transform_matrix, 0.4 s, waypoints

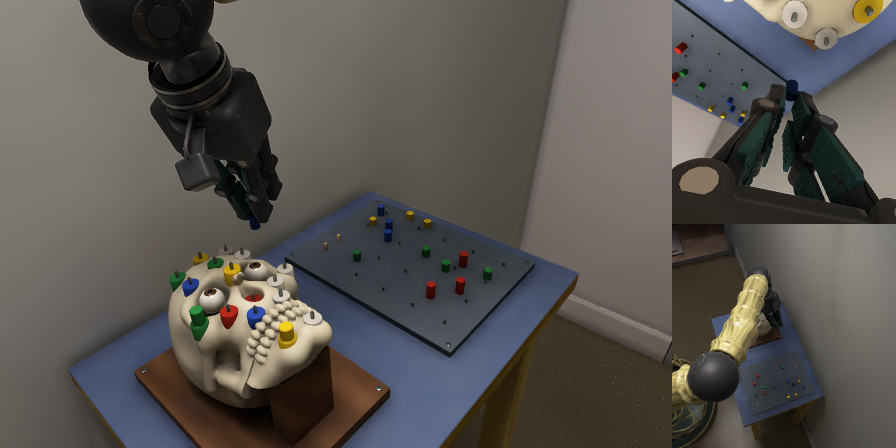R 668 68 166, 25 -34 -90, 81 59 0, 10. Camera 240 244 414, 71 -46 -54, -57 -82 -5
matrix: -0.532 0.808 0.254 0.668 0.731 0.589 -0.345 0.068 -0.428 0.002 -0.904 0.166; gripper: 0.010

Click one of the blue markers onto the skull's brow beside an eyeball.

matrix: -0.533 0.808 0.252 0.622 0.731 0.589 -0.344 0.141 -0.426 0.001 -0.905 0.198; gripper: 0.000
